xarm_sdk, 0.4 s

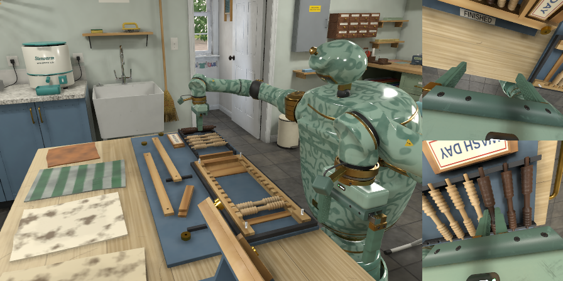R 404 -587 941, 0 -1 -100, 0 -100 1, 11. L 415 378 1040, 0 0 -100, 0 -100 0, 110. Base. Camera 803 748 1420, -30 -88 -37, -94 33 -1
right.set_servo_cartesian([403.7, -587.0, 940.9, 179.6, -0.2, -0.1])
right.set_gripper_position(88)
left.set_servo_cartesian([414.6, 377.5, 1040.1, 179.7, 0.2, -0.1])
left.set_gripper_position(850)
base.move(0.0, 0.0, 0.0)

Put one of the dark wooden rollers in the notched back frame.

right.set_servo_cartesian([406.4, -500.1, 965.3, 179.6, -0.1, -0.1])
right.set_gripper_position(3)
left.set_servo_cartesian([414.6, 377.8, 1040.0, 179.7, 0.2, -0.1])
base.move(0.0, -0.1, 0.0)
